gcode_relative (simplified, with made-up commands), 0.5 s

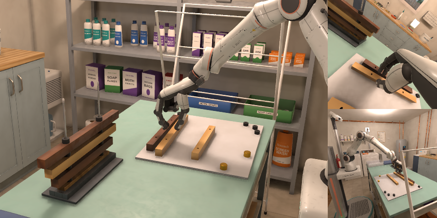R 671 -289 85, 0 5 -100, 100 4 0, 23, tips 22 44 176, 33 88 177, 9 88 176, -14 57 93, -30 55 84. Base. Camera 221 1047 664, 32 -88 -34, -94 -35 2

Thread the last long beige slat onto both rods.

G91 G1 X10.5 Y-53.1 Z-16.7 A-2.0 B0.1 C0.3 S26.4
M100 (thumb) -0.5 -3.1 0.9
M100 (index) 0.2 1.0 0.2
M100 (middle) 0.0 1.9 1.0
M100 (ring) -0.4 -0.5 1.6
M100 (little) -0.6 -0.5 1.5
